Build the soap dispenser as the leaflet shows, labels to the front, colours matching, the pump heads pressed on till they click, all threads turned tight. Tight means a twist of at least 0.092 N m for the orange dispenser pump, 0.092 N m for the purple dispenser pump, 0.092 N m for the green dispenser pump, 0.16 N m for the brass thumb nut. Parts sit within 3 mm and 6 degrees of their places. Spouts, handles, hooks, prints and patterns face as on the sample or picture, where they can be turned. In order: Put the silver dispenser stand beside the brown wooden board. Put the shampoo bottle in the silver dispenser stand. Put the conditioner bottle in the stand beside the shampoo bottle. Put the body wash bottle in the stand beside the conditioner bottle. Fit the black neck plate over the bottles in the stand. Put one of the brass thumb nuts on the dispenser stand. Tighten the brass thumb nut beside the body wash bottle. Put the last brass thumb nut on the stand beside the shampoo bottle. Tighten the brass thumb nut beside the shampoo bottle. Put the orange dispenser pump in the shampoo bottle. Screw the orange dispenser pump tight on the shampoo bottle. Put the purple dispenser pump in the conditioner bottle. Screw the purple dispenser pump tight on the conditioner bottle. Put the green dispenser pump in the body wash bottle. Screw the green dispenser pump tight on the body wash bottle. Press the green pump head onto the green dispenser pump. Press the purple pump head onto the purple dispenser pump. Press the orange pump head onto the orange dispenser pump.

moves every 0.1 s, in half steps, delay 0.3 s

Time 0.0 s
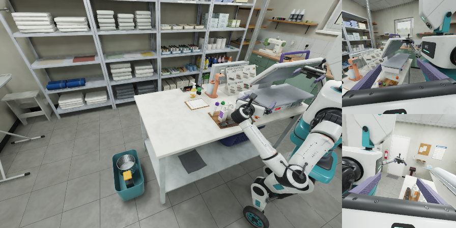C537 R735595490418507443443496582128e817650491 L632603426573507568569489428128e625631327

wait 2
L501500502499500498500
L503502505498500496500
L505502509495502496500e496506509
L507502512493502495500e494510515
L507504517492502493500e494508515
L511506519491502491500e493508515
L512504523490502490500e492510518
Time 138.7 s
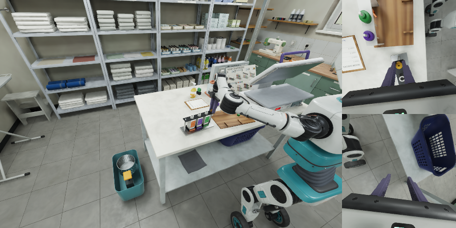C537 R777722454483593533517469594059e800658357 L582658468500600500518500402022e575591393

L500500500500600500500
L500500500500600500500
L500500500500600500500
L500500500500594500500
L500500500500558500500e501496502
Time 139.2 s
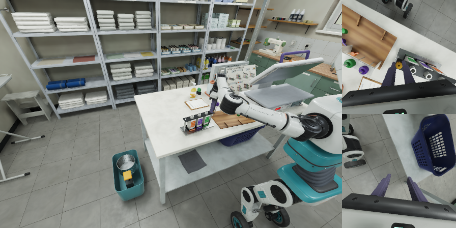C537 R777722454483593533517469594059e800658357 L582658468500600500429500429022e575592393

L500500500500520500500
hold
hold
L500500500500498500512
hold
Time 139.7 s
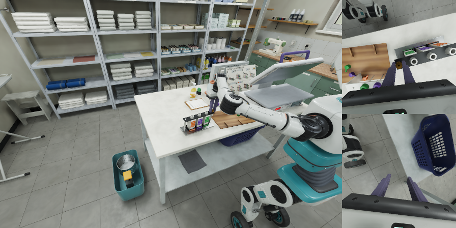C537 R777722454483593533517469594059e800658357 L582658468500600500405500467022e575592393

hold
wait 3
L500500500500494500500
L500500500500458500500
L500500500500418500500
L500500500500402500500
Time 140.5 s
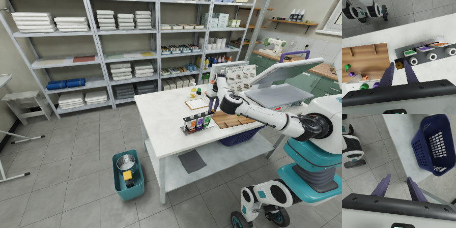C537 R777722454483593533517469594059e800658357 L582658468500600500406500465034e575592393

L500500500500400500500
L500500500500400500500e501494502
L500500500500400500500
L500500500500400500500
L500500500500400500500
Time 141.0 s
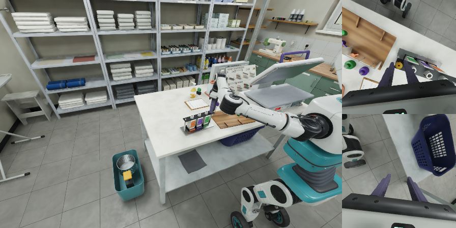C537 R777722454483593533517469594059e800658357 L582658468500600500458500409034e575591393

L500500500500398500500e501492497
L500500500500398500500
L500500500500400500500
L500500500500400500500
L500500500502400499500
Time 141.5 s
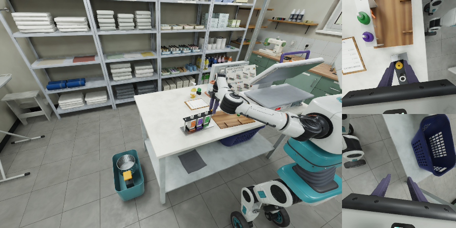C537 R777722454483593533517469594059e800658357 L582658468500600500560500420034e575590394

L500500500500400500500e501492497
L500500500500398500500
L501498502500398500500
L500500500500400500500
L500500500500400500500
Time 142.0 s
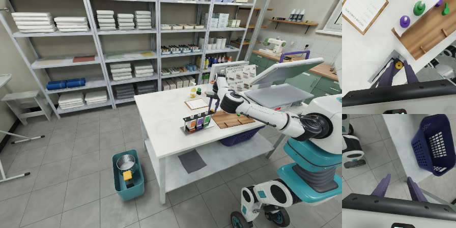C537 R777722454483593533517469594059e800658357 L582658468500600500600500504034e575589394

L500500500500400500500e501492497
L500500500500400500500
L500500500500400500500
L500500500500398500500
L500500500500398500500
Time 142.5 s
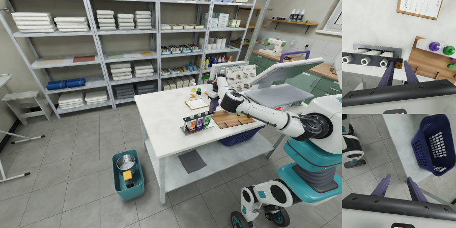C537 R777722454483593533517469594059e800658357 L582658468500600500562500579034e575588393

L500500500500400500500e502492499
L500500500500400500500
L500500500500406500500
L500500500500442500500
hold
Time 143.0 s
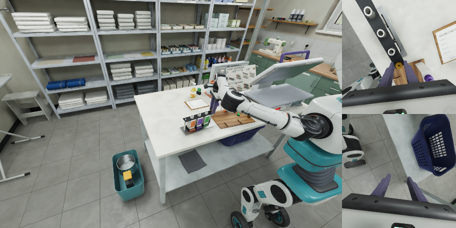C537 R777722454483593533517469594059e800658357 L582658468500600501470499595034e576587393

hold
L500500500499500498487
hold
hold
hold
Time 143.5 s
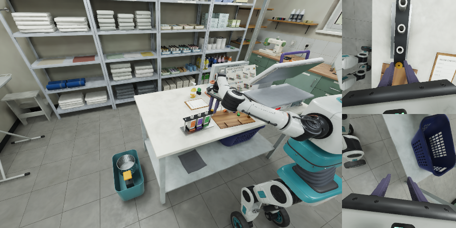C537 R777722454483593533517469594059e800658357 L582658468500600501438500579034e576587393

hold
hold
L499500498501508502500
L499500498501544502497
L500500500500582500500
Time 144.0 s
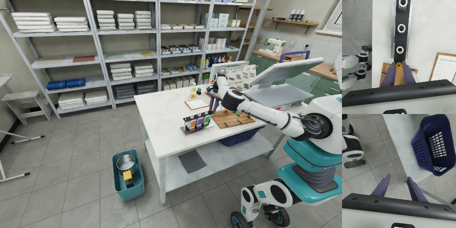C537 R777722454483593533517469594059e800658357 L582658468501600500438500579023e576587393

L500500500500596500500e500500500
L500500500500600500500
L500500500500600500500
L500500500501600502500
L500500500501602502500
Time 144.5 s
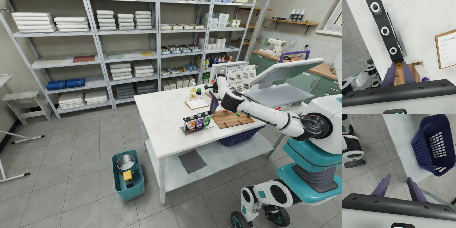C537 R777722454483593533517469594059e800658357 L582658468501600500495500600023e575588393

L500500500500602500500e500500500
L500500500500600500500
L500500500500600500500
L500500500500600500500
L500500500500600500500
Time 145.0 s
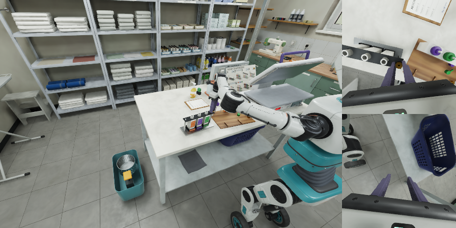C537 R777722454483593533517469594059e800658357 L582658468500600500580500560023e575589393

L500500500500602500500e501498502
L501500502500602500500
L501500502500600500500
L501500502500600500500
L501500502500600500500
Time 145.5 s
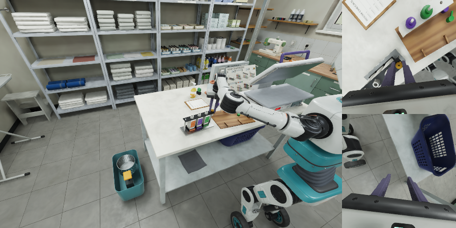C537 R777722454483593533517469594059e800658357 L582658468500600500595500468023e575590393

L500500500500600500500
L500500500500602500500e500498500
L502500499500602500500
L503500501500600500500
L502500499500600500500
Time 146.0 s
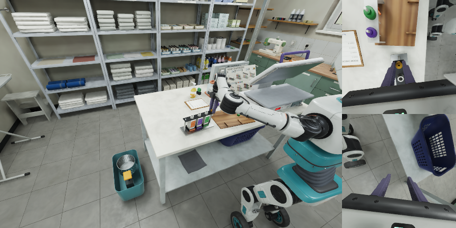C537 R777722454483593533517469594059e800658357 L582658468500600500518500402023e575591394

L502500499500602500500
L502500499500602500500
L502500499500600500500e500498500
L502500499500592500500
L502500499500558500500
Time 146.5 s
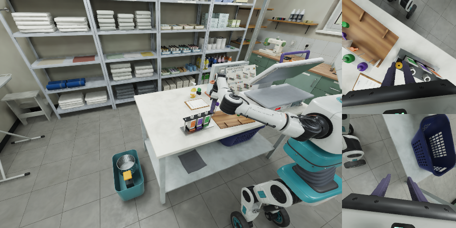C537 R777722454483593533517470594059e800658357 L582658468500600500436500423023e575592393

hold
hold
hold
L502500499499500498511
hold
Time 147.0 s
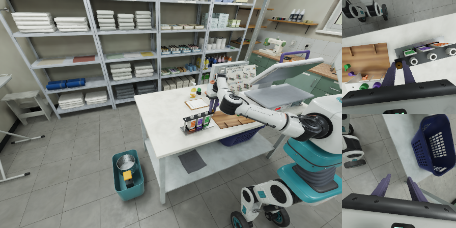C537 R777722454483593533517469594059e800658357 L582658468500600501406500467023e575592393

hold
hold
L498500501500476500500
L498500501498436501500
L500500500498408501500
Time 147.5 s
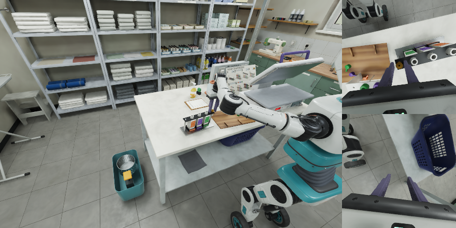C537 R777722454483593533517469594059e800658357 L583658468501600500405501467034e575592393

L500500500500400500500e500494496
L499500498500400500500
L500500500500400500500
L500500500500400500500
L500500500500400500500
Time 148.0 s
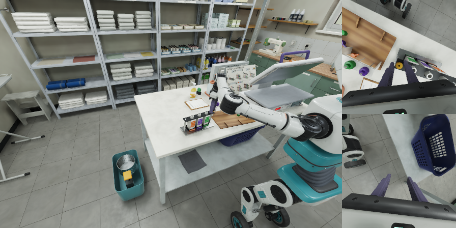C537 R777722454483593533517469594059e800658357 L582658468500600500458500409034e575591394

L500500500500400500500e501490497
L500500500500400500500
L500500500500400500500
L500500500500400500500
L498500501500398500500
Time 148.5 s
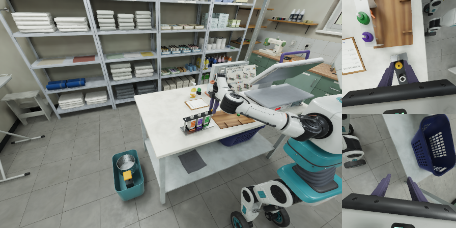C537 R777722454483593533517469594059e800658357 L582658468500600500559500419034e575590393

L500500500500398500500
L500500500500400500500e501492497
L500500500500400500500
L501500502500400500500
L500500500500400500500
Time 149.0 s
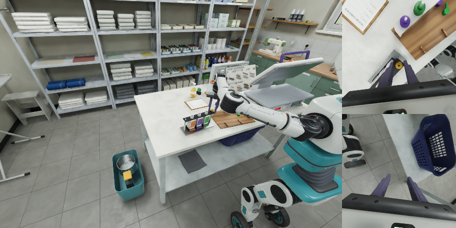C537 R777722454483593533517469594059e800658357 L582658468500600500600500494034e575589393

L500500500500400500500
L500500500500400500500
L500500500500400500500e502488499
L500500500498400501500
L500498500500400500500
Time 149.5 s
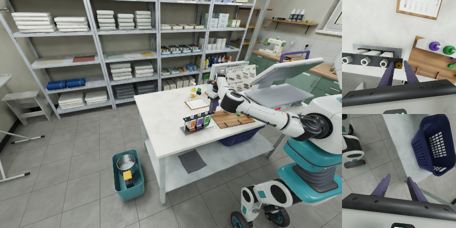C537 R777722454483593533517469594059e800658357 L582658468500600500562499578034e575589393

L499500498500400500500
L499500498500400500500
L500500500500400500500
L501500502500422500500
L500500500500464500500
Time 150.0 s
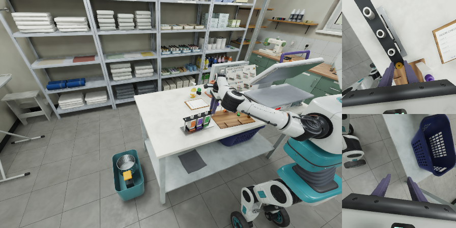C537 R777722454483593533517469594059e800658357 L582658468500600500462500592034e575587393

hold
hold
L500500500499500498487
hold
L500500500500500500500
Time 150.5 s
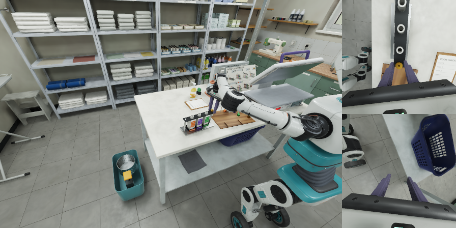C537 R777722454483593533517469594059e800658357 L582658468500600500440499580034e575587393

L500500500
hold
hold
L500500500500524500500
L500500500500566500500e501496502
L500500500500592500500
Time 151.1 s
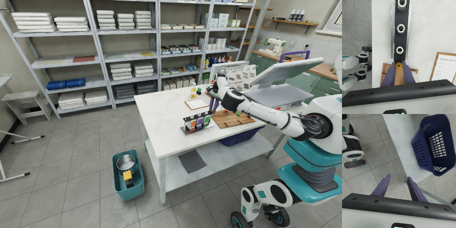C537 R777722454483593533517469594059e800658357 L582658468500600500439500580023e576587393

L500500500500600500500
L500500500500604500500
L500500500500604500500
L500500500500602500500
L500500500502602499500e500498500
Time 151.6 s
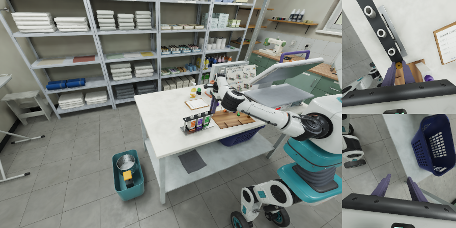C537 R777722454483593533517470594059e800658357 L582658468500600500507500600023e575588394

L500500500502602499500
L500500500501602502500
L500500500500604500500
L500500500500604500500
L500500500500602500500
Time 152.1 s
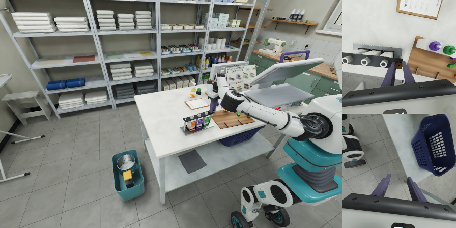C537 R777722454483593533517469594059e800658357 L582658468500600500587500549023e575589393

L500500500500602500500e500500500
L500500500500602500500
L500500500500602500500
L500500500500602500500
L500500500500604500500
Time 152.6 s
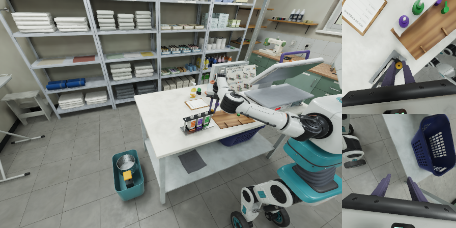C537 R777722454483593533517469594059e800658357 L582658468500600500584500445023e575590394

L500500500500604500500e501496502
L500500500500602500500
L500500500500602500500
L500500500500602500500
L500500500500602500500
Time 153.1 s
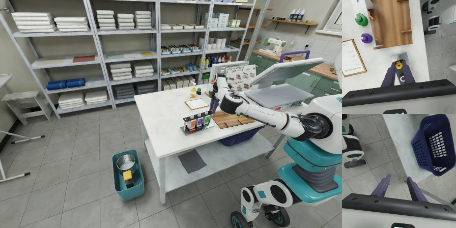C537 R777722454483593533517470594059e800658357 L582658468500600500501500400023e575591393

L500500500500604500500
L500500500500580500500
L500500500500536500500
L500500500500508500500
hold
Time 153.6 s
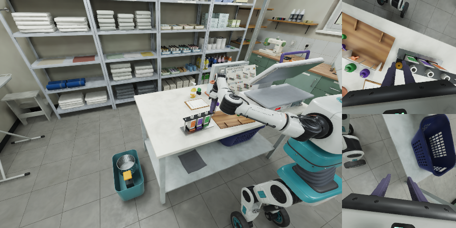C537 R777722454483593533517469594059e800658357 L582658468500600500424500435023e575592393

L500500500500500500492
hold
hold
hold
L500500500500506500504
L500500500500520500500
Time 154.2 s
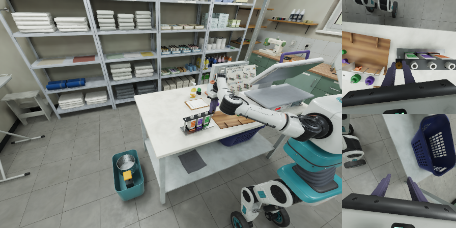C537 R777722454483593533517469594059e800658357 L582658468500600500419500442022e575592393

L500500500500522500500e501494502
hold
hold
hold
hold
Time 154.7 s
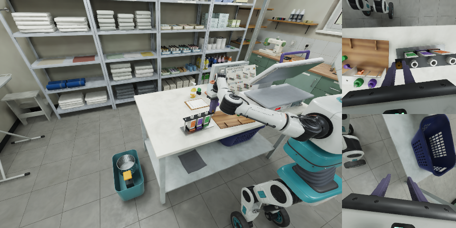C537 R777722454483593533517469594059e800658357 L582658468500600500412500452022e575592393

hold
L500500500500516500500
L500500500500530500500
L500500500500520500500
L500500500500506500500
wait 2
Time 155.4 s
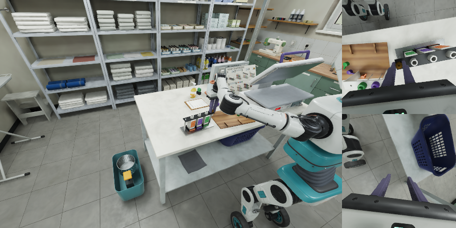C537 R777722454483593533517469594059e800658357 L582658468500600500407500464022e575592393

L500500500500516500500
L500500500500528500500
L500500500500520500500
hold
hold
L500500500500500500512
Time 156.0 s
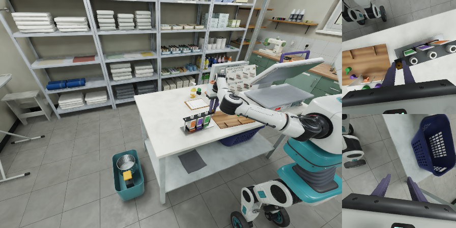C537 R777722454483593533517469594059e800658357 L582658468500600500403500478022e575592393

hold
hold
hold
hold
hold
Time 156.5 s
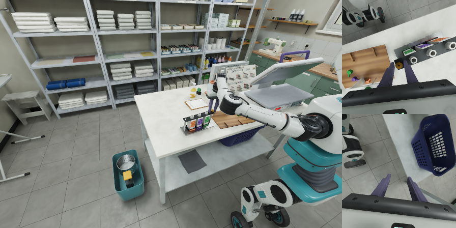C537 R777722454483593533517469594059e800658357 L582658468500600500402500478034e575592393

L500500500500456500500
L500500500500414500500
L500500500500400500500e501496502
L500500500500398500500
L500500500500398500500
L500500500500400500500e501496502
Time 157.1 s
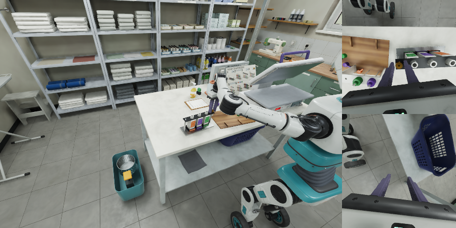C537 R777722454483593533517469594059e800658357 L582659468500600500426500432034e575592393

L500500500500400500500
L500500500500398500500
L500500500500398500500e501492497
L500500500502398499500
L501498502502398499500
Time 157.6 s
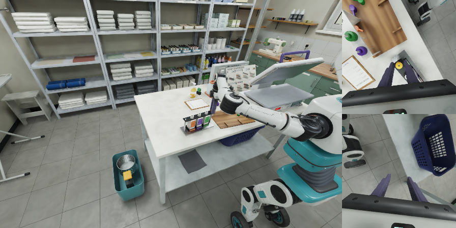C537 R777722454483593533517469594059e800658357 L582658468500600500515500401034e575591394

L500500500500398500500
L500500500500400500500
L500502500500400500500
L500500500500398500500e501492497
L500500500500398500500
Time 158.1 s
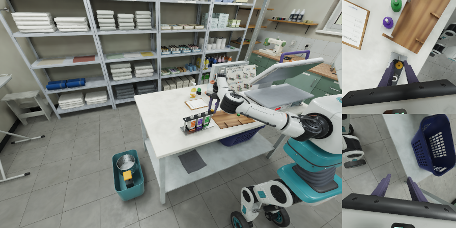C537 R777722454483593533517469594059e800658357 L582658468500600500594500466034e575590393

L500500500500400500500
L500500500500398500500
L500500500500398500500
L500500500500400500500e502490499
L500500500500398500500
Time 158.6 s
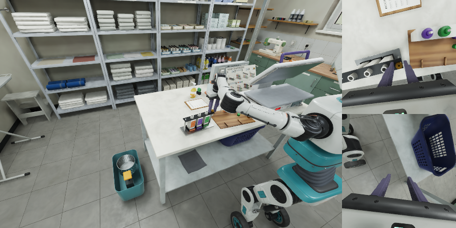C537 R777722454483593533517469594059e800658357 L582659468500600500586500551034e575589393

L500498500500398500500
L500500500500400500500
L500500500500398500500
L500500500500398500500
L500500500500406500500e502490499
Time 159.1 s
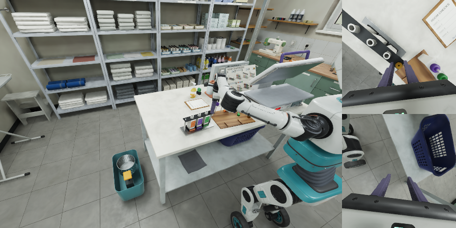C537 R777722454483593533517469594059e800658357 L582658468500600500506500600034e575588393

L500500500500442500500
hold
L500500500500498500500
L500500500500500500487
hold
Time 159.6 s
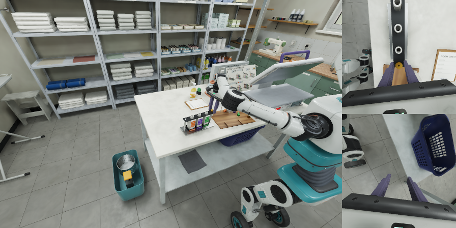C537 R777722454483593533517469594059e800658357 L582658468500600500444500583034e576587394

hold
hold
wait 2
L500500500500508500500
L500500500500544500500
L500500500500582500500
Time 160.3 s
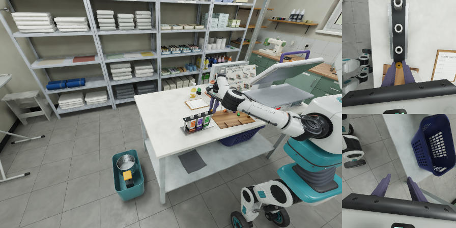C537 R777722454483593533517469594059e800658357 L582658468500600500444500583023e576587393

L500500500500598500500
L500500500500600500500
L500500500500600500500
L500500500500600500500e501498502
L500500500500602500500
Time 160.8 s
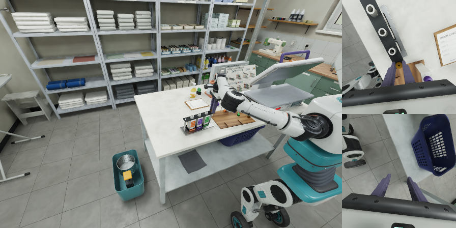C537 R777722454483593533517469594059e800658357 L582658468500600500503500600023e575588393

L500500500500602500500
L500500500500602500500
L500500500500602500500
L500500500500600500500
L500500500500600500500e500498500
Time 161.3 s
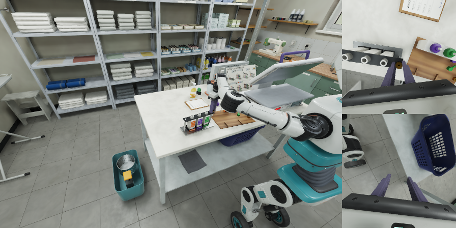C537 R777722454483593533517469594059e800658357 L582658468500600500584500554023e575589393

L501500502500602500500
L501500502500602500500
L500500500500602500500
L500500500500602500500
L499500498500600500497
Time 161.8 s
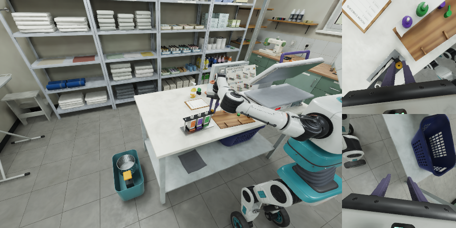C537 R777722454483593533517470594059e800658357 L582658468500600500588500452023e575590394

L500500500500602500500e501498502
L500500500500602500500
L500500500500602500500
L500500500500602500500
L500500500500602500500
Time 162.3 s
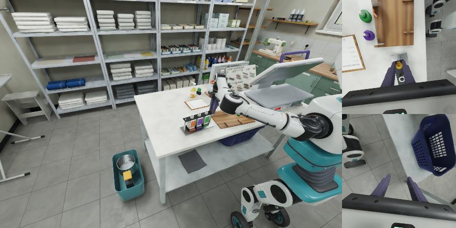C537 R777722454483593533517469594059e800658357 L582658468500600500510500400023e575591393

L500500500500602500500e500500500
L500500500500594500500
L500500500500558500500
L500500500500520500500
hold
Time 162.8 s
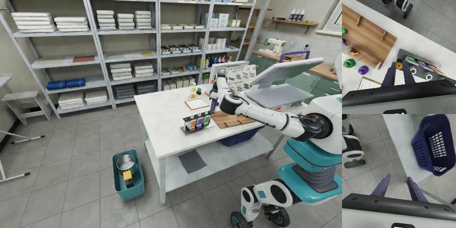C537 R777722454483593533517469594059e800658357 L582658468500600500430500428024e575592394

L500500500500502500490
L500500500500500500490
L500500500500500500490
hold
hold
hold
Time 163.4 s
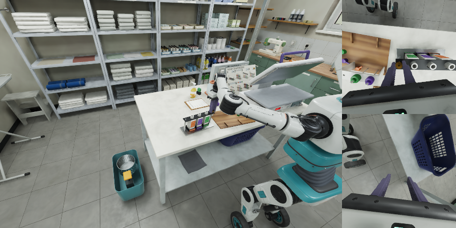C537 R777722454483593533517469594059e800658357 L582658468500600500419500441024e575592394

L500500500500502500500
L500500500500514500500
L500500500500524500500
L500500500500518500500
hold
hold
